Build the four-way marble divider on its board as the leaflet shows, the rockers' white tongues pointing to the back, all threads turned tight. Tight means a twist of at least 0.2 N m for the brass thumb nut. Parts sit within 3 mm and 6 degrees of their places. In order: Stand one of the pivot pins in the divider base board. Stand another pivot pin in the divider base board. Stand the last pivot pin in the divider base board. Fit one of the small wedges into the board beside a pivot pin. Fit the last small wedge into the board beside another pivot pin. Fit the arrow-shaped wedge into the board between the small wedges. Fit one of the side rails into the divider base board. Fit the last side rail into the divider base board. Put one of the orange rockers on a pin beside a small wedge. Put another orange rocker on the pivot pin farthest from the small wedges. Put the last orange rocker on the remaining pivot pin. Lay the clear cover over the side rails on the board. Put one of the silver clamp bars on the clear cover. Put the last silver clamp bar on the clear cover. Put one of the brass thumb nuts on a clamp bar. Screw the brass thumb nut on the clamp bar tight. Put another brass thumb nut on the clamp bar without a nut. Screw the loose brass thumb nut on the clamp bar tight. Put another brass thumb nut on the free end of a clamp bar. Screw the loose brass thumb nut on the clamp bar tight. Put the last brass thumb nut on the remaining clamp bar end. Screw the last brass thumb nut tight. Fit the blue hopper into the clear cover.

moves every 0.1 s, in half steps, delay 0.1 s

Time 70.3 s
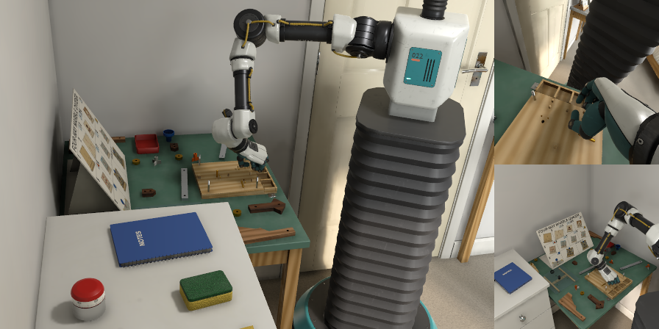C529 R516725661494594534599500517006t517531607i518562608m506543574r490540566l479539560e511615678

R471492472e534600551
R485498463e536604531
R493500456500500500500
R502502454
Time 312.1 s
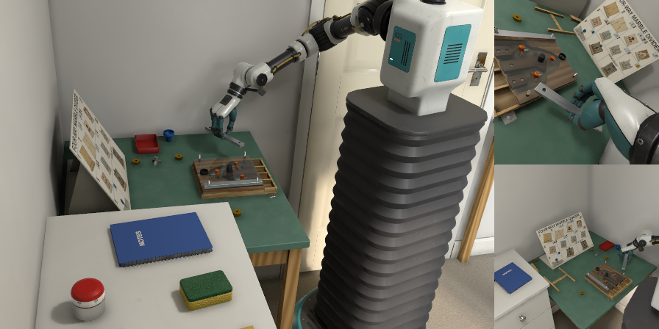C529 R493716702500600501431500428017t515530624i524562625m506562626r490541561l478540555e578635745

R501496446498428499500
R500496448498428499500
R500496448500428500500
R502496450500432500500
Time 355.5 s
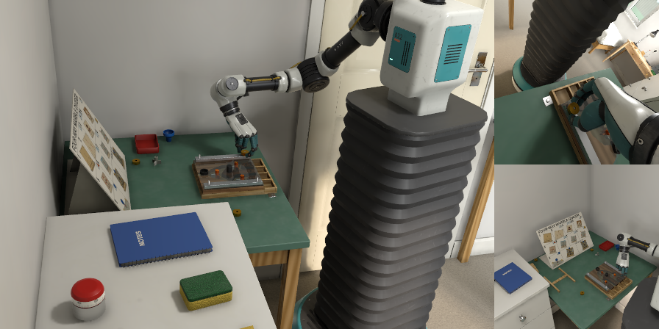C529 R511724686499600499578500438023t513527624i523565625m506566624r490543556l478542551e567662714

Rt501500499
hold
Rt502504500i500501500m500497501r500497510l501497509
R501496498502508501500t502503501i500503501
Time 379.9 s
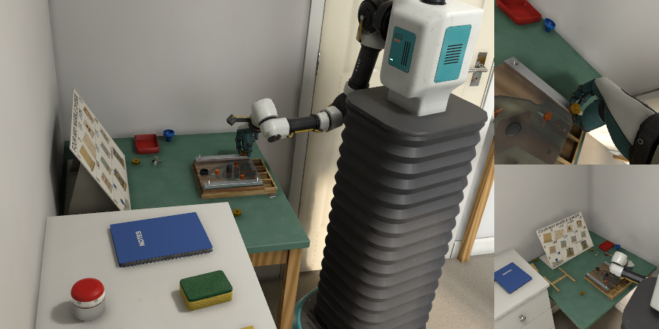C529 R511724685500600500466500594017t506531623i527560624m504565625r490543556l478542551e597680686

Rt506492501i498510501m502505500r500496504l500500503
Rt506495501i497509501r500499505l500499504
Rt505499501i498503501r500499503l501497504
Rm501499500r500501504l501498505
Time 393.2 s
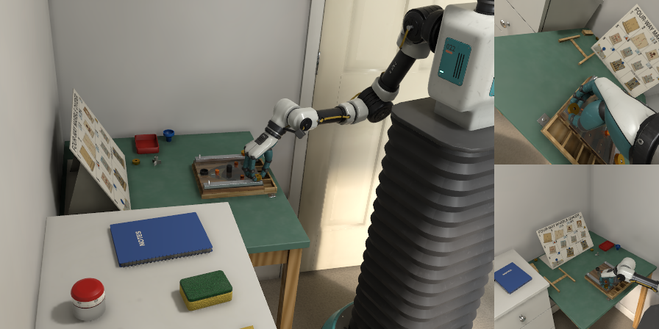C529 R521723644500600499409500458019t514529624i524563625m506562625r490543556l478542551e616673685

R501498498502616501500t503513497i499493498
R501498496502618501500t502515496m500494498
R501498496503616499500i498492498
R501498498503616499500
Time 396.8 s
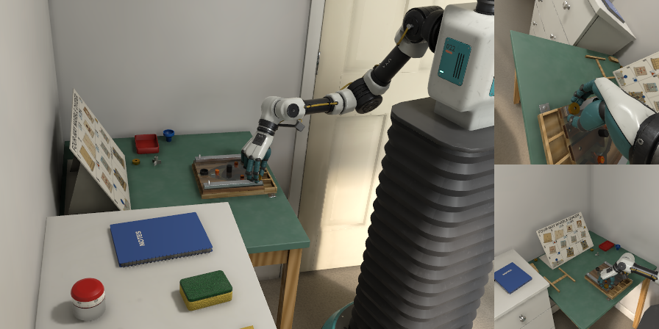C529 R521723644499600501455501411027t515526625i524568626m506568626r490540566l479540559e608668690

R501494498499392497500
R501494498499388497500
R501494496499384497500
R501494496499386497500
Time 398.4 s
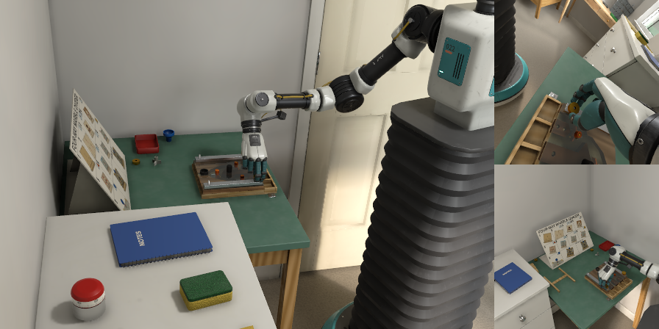C529 R521723644501600501508501400018t513531624i524564625m506563624r490540564l479539557e591664681

R503496497499606502500t506529488i497482494m499487495r500500497
R502496494499604502500t506526490i497484495m500488496l500500498
R502496494499602502500t505524491i497485495m501490496r500500497l500500498
R501496496499602502500t505521493i498488497m501492497l500500498
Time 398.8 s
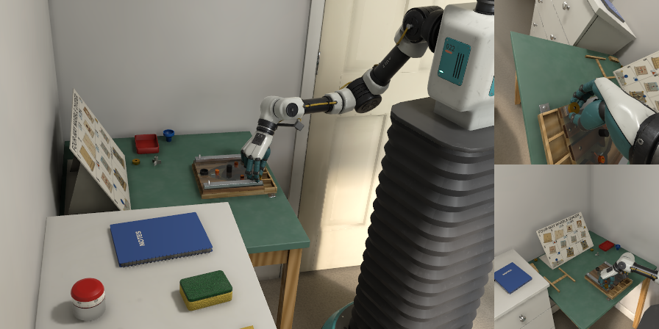C529 R521723644501600500440501420017t513531624i524564625m505562624r490540561l479540555e607668691

R501496496499604502500t505516495i498490497m501494497r500501497l500501498
R501496496501606503500t505513496i498492498m500495498l500501498
R499496496502610501500t504509498i498494498m500497499r500501498
R499496496502616501500t504508498l500501499
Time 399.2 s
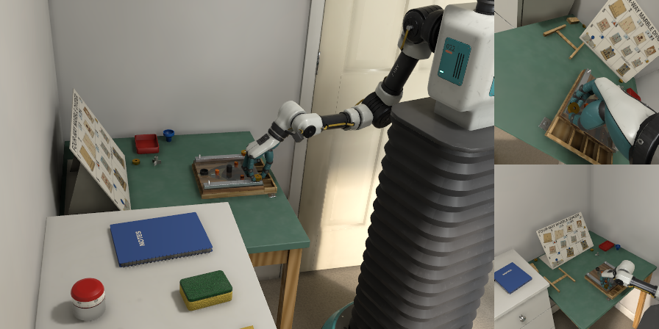C529 R522723644500600499402500479018t514531624i524564626m506563625r490541558l478541552e620676680

R499496496502622501500t504509498i498493498r499501499l500501499
R499498496502628501500t504512497i498492498
R499496497503630499500t504514496i498491497m500495498r499501499
R499496497503630499500r500502499
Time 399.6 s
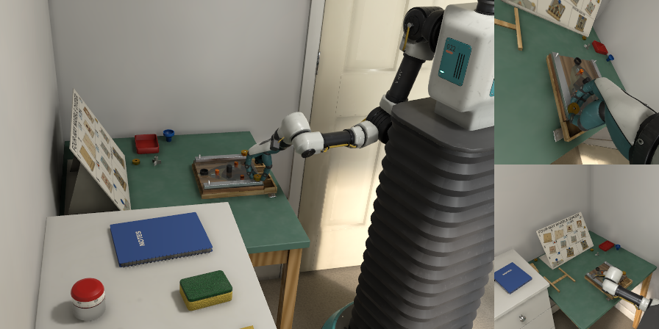C529 R522723644500600499418501558019t515530624i524564626m506563625r490542556l478542551e620680658

R499496497503628499500
R499496497503628499500t504516495
R499496497503628499500t504517495i499490497m500495498
R499496497503628499500
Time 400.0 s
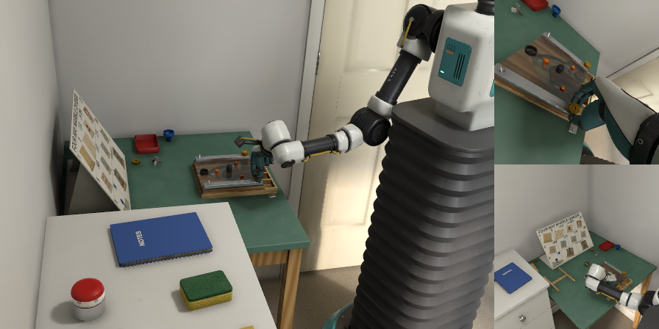C529 R521723644500600499492501600018t514530624i523564625m506563625r490543556l478542551e604674643

R500494500503614499500t505517495m500494498
R500494500503572499500
R500494500501528498500t505516495
R502494501
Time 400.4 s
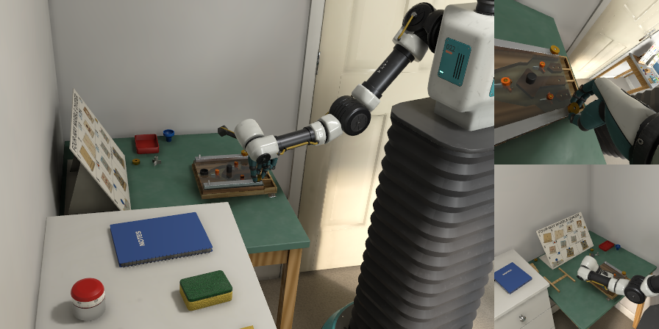C529 R521723644500600501552499585018t514531624i524564625m506563625r490543556l478542551e586664637

hold
Rt504514496i498491497m500495498
R500496500500492500500t502506498i499496499m500498499
R500496500500482500500t499500500i500501500m500501500
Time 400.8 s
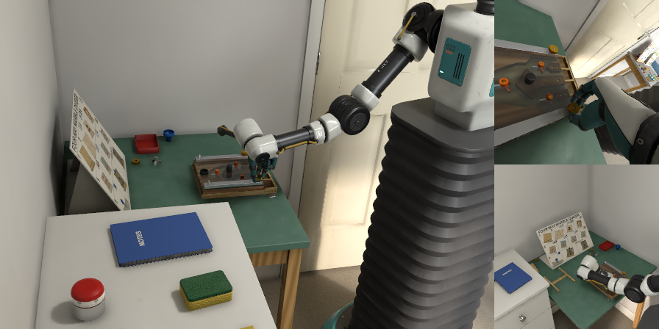C529 R521723644501600500553500585018t515530624i524564625m506563625r490543556l478542551e585663637

R500496500499450502500t500498500i500503500m500503500
R500496500499410502500t500498500m500503500
R502498501499382502500t500498500
R504498499502376501500
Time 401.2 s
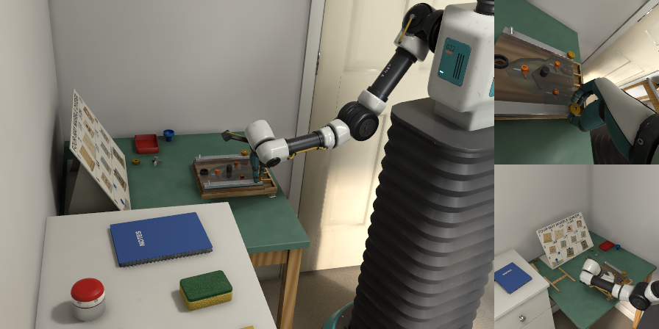C529 R521723644500600499512501599024t515528624i524567625m506566625r490543556l478542551e593669639

R506496500502374501500
R504496499502372501500
R503498499499372502500r500499502l500499501
R503498499499372502500r500498504l501498502
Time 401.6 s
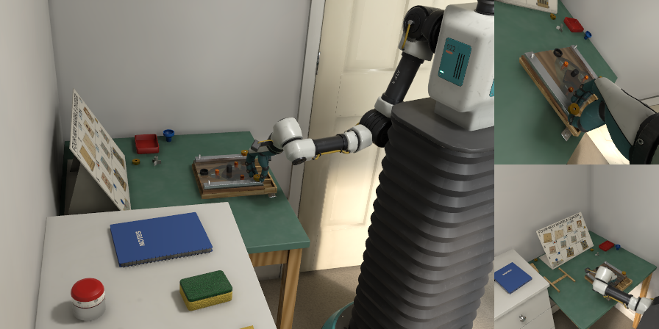C529 R521723644501600500433500574025t514527624i524567625m506567625r490543556l478542551e613678648

R503498499499374502500r500498502
R503496499497376501500r500500502l501499502
R501498498497384501500m500501500r500500502
R501498498498388499500t501500500l500500502
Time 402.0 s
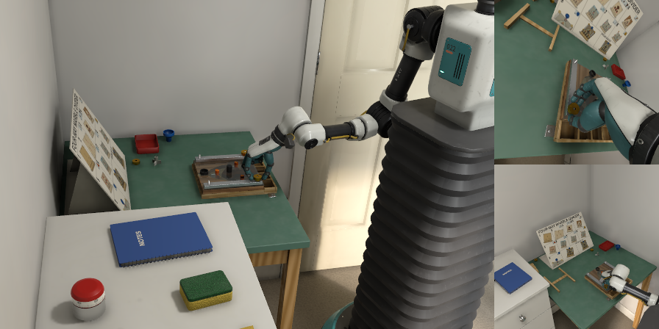C529 R521723644500600501400500497025t514527624i524567625m506567625r490542559l479540553e621679668

R501498498498394499500r500500502
R501496496498396499500r500500502l500499504
R501496498498398499500r500500502
R501496498497398497500r500500502l501500503
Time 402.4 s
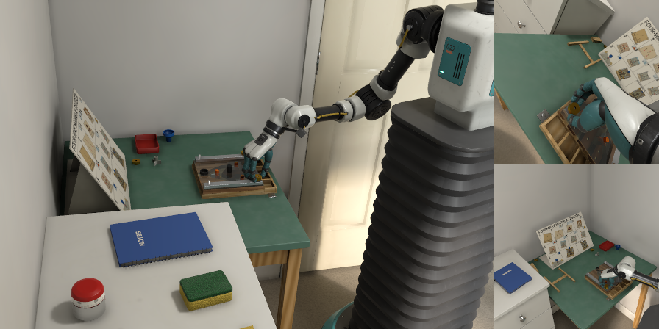C529 R521723644499600501427501432026t515527624i524567625m506567625r490542562l478539557e615672687

R501496498497400497500t500499500r500500502
R501496496497398497500r500500502l500500502
R501496496498392499500
R501494498498386499500r500499501
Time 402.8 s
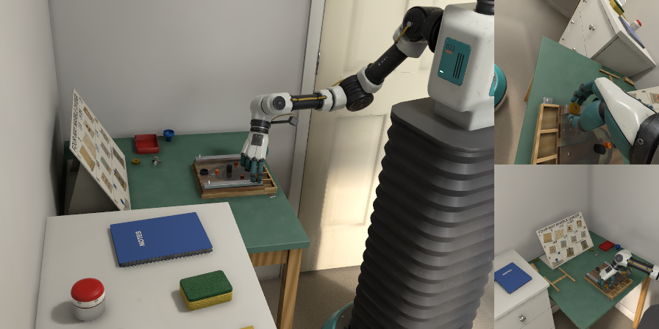C529 R521723644499600501488501401026t515526624i524567625m506567625r490542564l479539559e600666689

R501494496499384497500r500499501
R501494496499388496500
R504494495499418496500i499500500
R506492496
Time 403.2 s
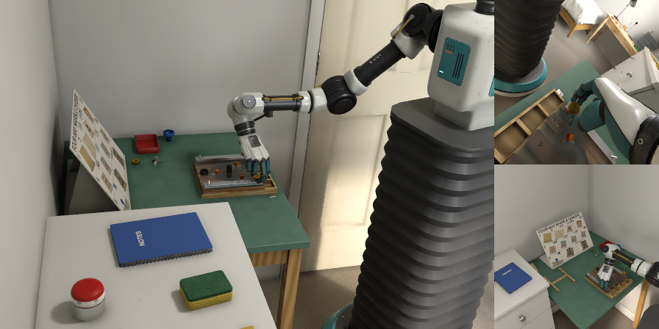C529 R521724644499600500560500420027t515526624i524567625m506568625r490541565l478539560e583662671

R506494500501490498500
hold
hold
R503496497500508500500t500505500i500495500m500496500
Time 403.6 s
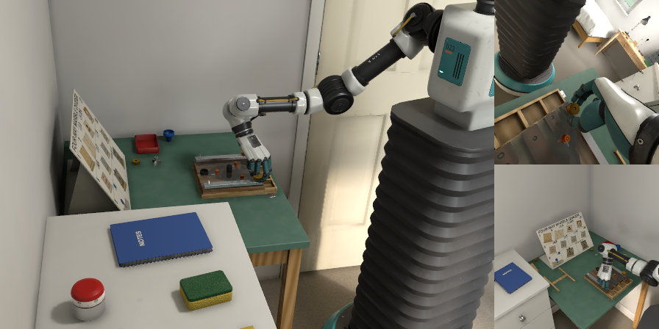C529 R521723644500600500567500426027t515526624i523568625m506568625r490541566l478539560e579659666

R501498496500522500500
R503498499502560501500m500496500
R502498501502596501500t501509498i500497499m500498499l501500499
R504496501500612500500t502521493i498490497m500493497r500500497l501500497
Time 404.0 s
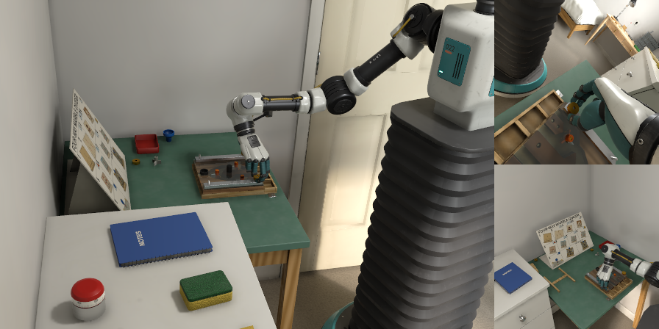C529 R521723644500600501545501411021t515528625i524564626m506564625r490541566l478539560e582661670

R504496499497614501500t504527489i498487495m500489494
R503496497497610501500t504524491m500489495r500500497l501500497
R503496497497604501500i498486495m500488495r500500497l501500497
R501496496499602502500
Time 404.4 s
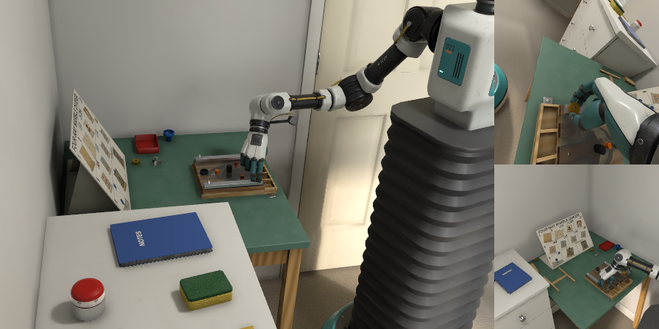C529 R521723644501600500471501404017t514531624i524563625m506563624r490540562l479539556e599666688

R501496496499602502500t505522492i497487496m499489496r500500497l500500498
R501494496499602502500t505521493i497488497m499490497r500500497l500500498
R501494496499604502500t505520494i498489497m499491497l500500498
R499496496502606501500t504518495m500492497r500501498l500501498
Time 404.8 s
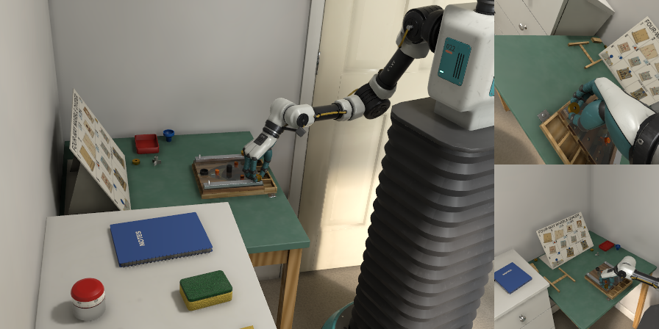C529 R521723644501600499416500445018t514531624i524564625m505563625r490540559l479539553e614672688

R499496496502608501500t504515495i498491497m500494497
R499496496502616501500t504512497i498493498m501495498r499501499
R499496497502624501500t504509497i498494498m501497499r499501499l500501499
R499496497503626499500
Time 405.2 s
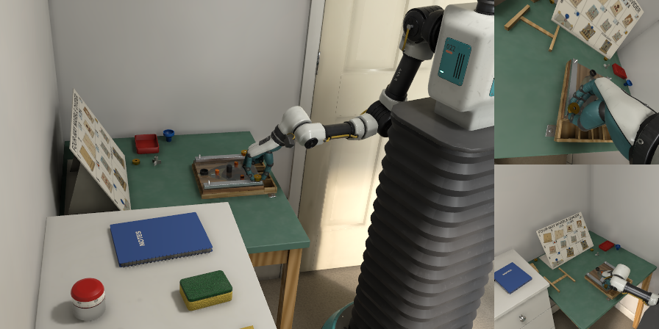C529 R521723644500600499402501518018t515530624i524564626m506563625r490541557l479540552e622679669

R499496496504628499500r500501499l500501499
R499496496504628499500t503513497i499493498m500495498r500501499
R499496496502630501500t503517495i499491497m500493497
R499496497502628501500t503519494i498490497m499492497
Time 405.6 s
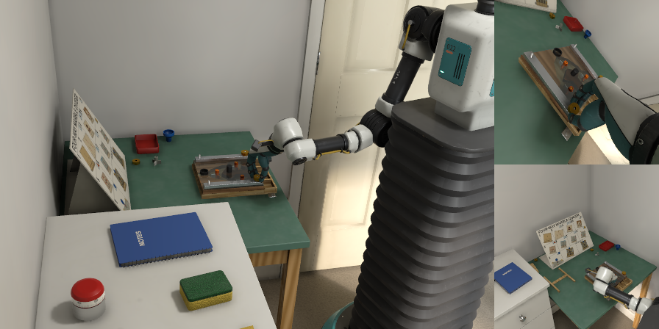C529 R521723644500600499451501587019t515530624i524563625m506563625r490542556l478541551e613678649

R499494497503628499500r500501500
R499494497501628498500t505518495m500493497
R500494500501614498500t505517495
R502494501501570498500
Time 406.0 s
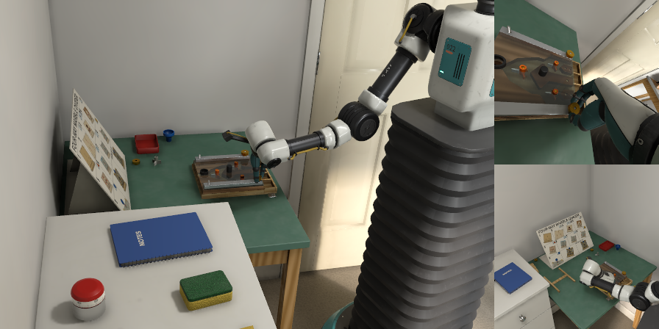C529 R521724644499600499534501594018t514530624i524563625m506563625r490543556l478541551e593669639

R502494501501526498500
hold
hold
R500494500500492500500t503511497i499494498m500496498
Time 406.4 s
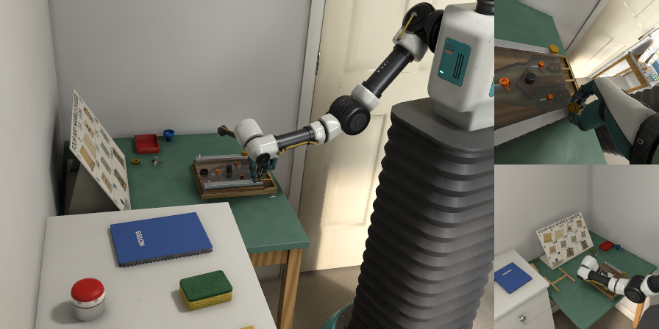C529 R521723644500600500553500585018t515530624i524564625m506563625r490543556l478541551e586663637

R500496500500476500500t500503500i500498500m500499500
R500496500500436500500t500499500i500502500m500501500
R500496500500400500500t500497500i500503500m500503500
R503496499499378502500
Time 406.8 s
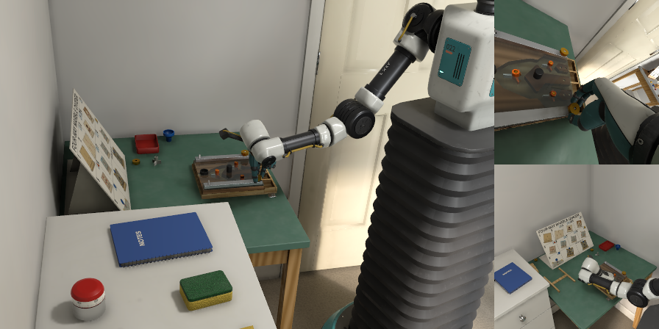C529 R521723644500600500527500596022t515528624i524565626m506565625r490543556l478541551e590666638

R504496499501374503500
R506498500501370503500
R504498499502372501500
R503498499500372500500r500499501l500499501
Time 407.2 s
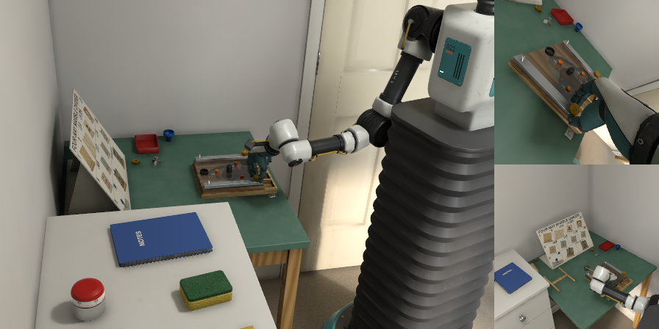C529 R521723644500600500445500583025t515527624i524567625m506567625r490543556l478541551e610677646

R503496499499372502500
R503496499499374502500
R503496499499378502500r500500502l500500501
R501496498497384501500r500499504l501499502
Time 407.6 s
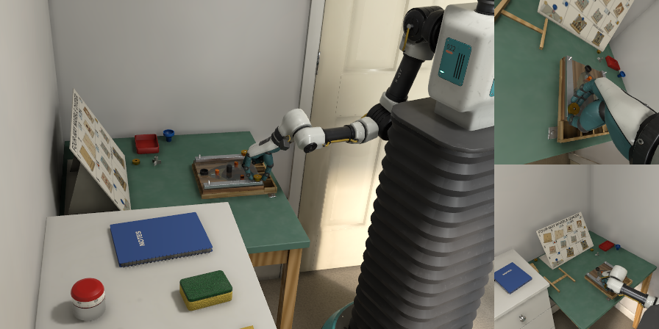C529 R521723644501600501401500512026t515526624i524567625m506567625r490542557l478540552e621679664

R501498498497390501500l501499502
R501498498498394499500r500499504l501498503
R501496496498396499500r500499504
R501496496498398499500m500501500r500499503l500500504
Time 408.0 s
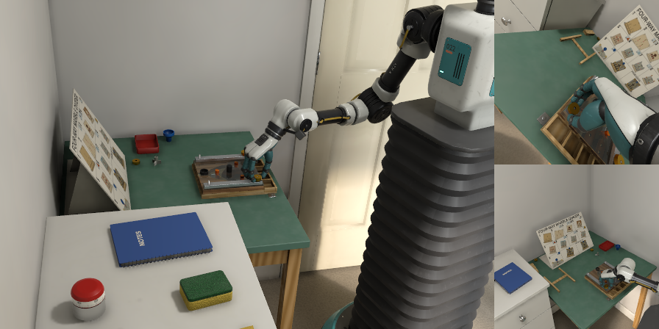C529 R521724644500600501419501441025t515526624i524567625m506567625r490541562l479539555e616674684

R501496498498398499500r500500502
R501496498498398499500r500500502l500501503
R501494498498396499500
R501496496499388497500
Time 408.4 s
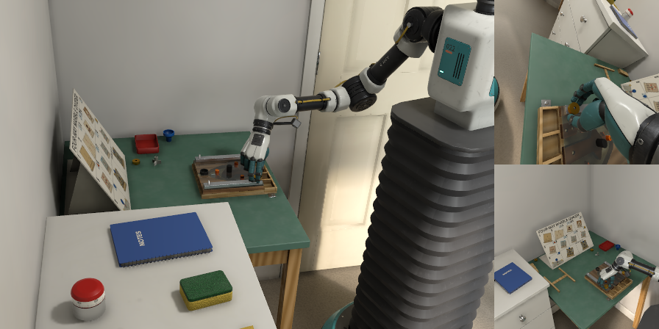C529 R521724644499600501475501403026t515526624i524567625m506568625r490540565l478539559e603667690

R501496496499386497500
R501494496499384497500
R503494497499392497500
R506492496499432497500
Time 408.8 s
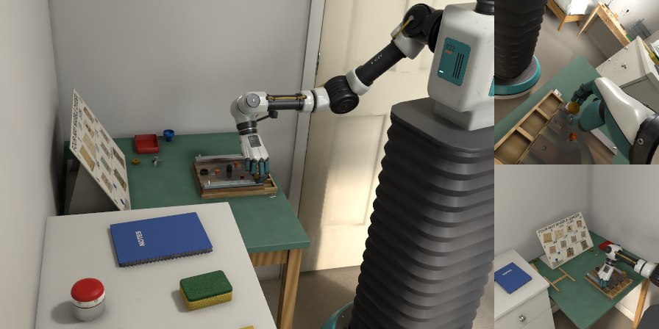C529 R521724644499600500550501413026t515526624i524568626m506568625r490540566l478539559e585663675

hold
R506496502503494499500
R504496499
hold
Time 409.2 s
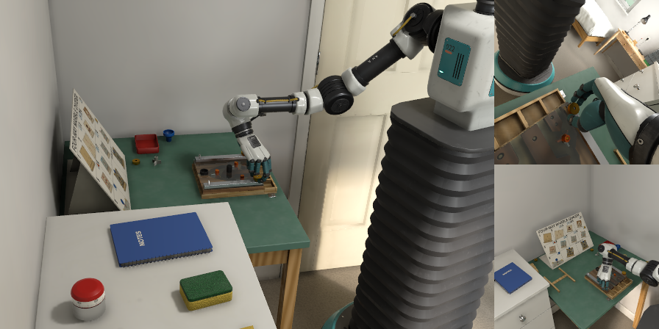C529 R521723644500600500567500426026t515526624i524567626m506568625r490540566l478539559e579660666

hold
hold
R503496499500508500500t500505500i500495500m500496501
R503496499500522500500
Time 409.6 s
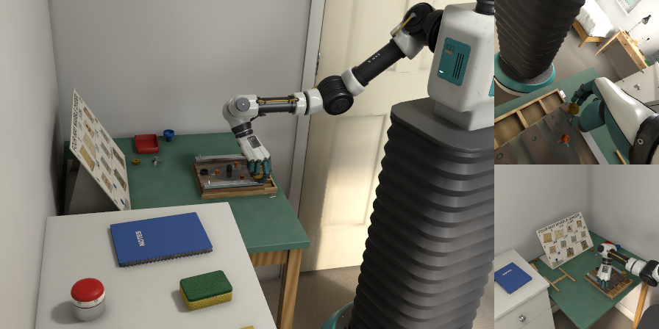C529 R521723644500600500567500425026t515526624i524567626m506568625r490540566l478539559e579659665

R504498501500556500500t499500500m500496500
R504498501499590502500t501508498i499497499m500498499
R506498502499610502500t502518495i498493498m500495497r500500497l501500498
R504496501499612502500t503522493i498491496m500493496
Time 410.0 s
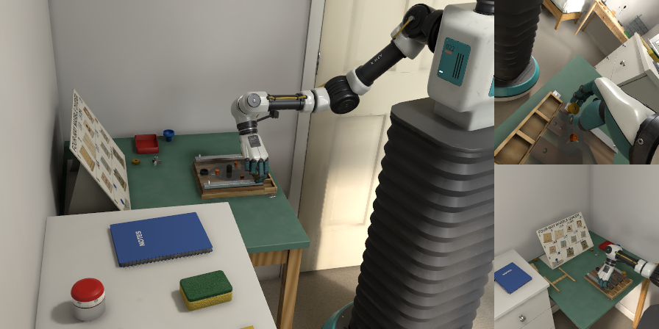C529 R521724644500600501528501404020t515529624i524564626m506564625r490540566l478539559e586663675

R503496499498610499500t503519493i499490496m500492496r500500497l501500497
R501496496497606501500t504519494i499488496m500490496r500500497
R501494496499604502500t504521493i498487496m500489496l500500498
R501494496499602502500t505523492i497486496m499488496r500500497l500500498
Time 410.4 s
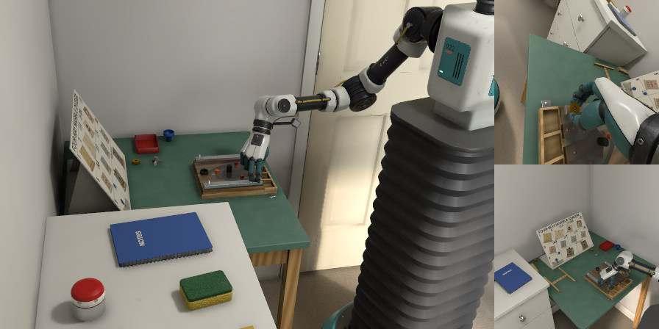C529 R521724644501600500456500410018t514531624i525563625m506564624r490540562l479539556e603667690

R501496496499602502500i497487496m499489496r500500497l500501498
R501496496501604503500t505521493i497488496m500490496l500501498
R501496496501604503500t505519494i498490497m500492497r500501498l500501498
R501496498502608501500t504517495i498491497m500493497l500501498
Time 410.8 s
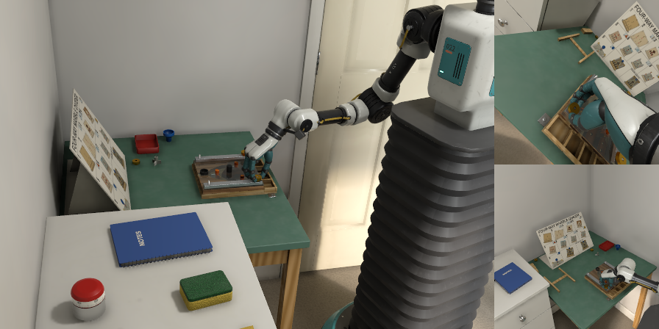C529 R521724644501600499408500460017t514531624i524563625m506563625r490540559l479540553e617674684

R499496497502614501500t504515496i498492498m500494498r499501498
R499496497502624501500t504513496l500501499
R499496497504626501500m500495498r499501499
R499496497503628499500t503512497i499493498m500496498r500502499
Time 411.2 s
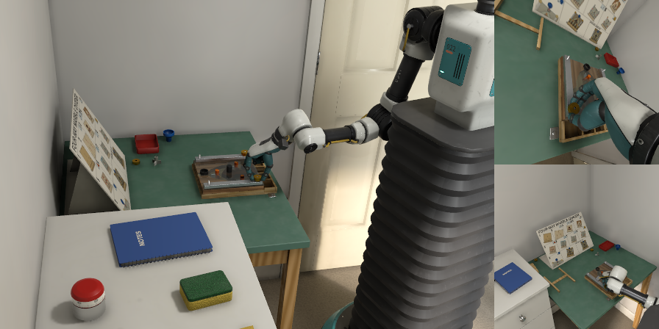C529 R522724644500600498407501537018t515530624i524564626m506563625r490541557l478542551e621680664

R499496497503628499500
R499496497503630499500
R499496497503630499500
R501494498503628499500
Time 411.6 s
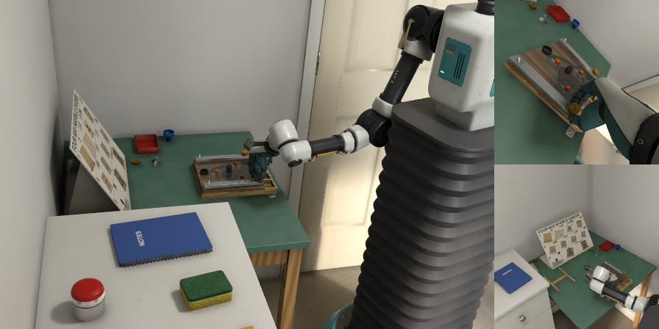C529 R521724644500600499468501595019t515529624i524563625m506563625r490543556l478542551e609677646

R501494498503628499500
R500494500503618497500t504513497
R500494500501576496500i499493498
R502494501501530498500
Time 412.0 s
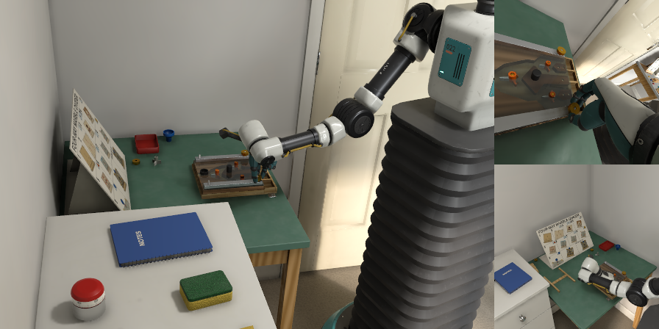C529 R521724644500600500548500588018t515530624i524563625m506564625r490543556l478542551e589666638

Rt504512497
R502494501
Rt504510497m500496499
R502494501500494500500t502505499i499497499m500498500
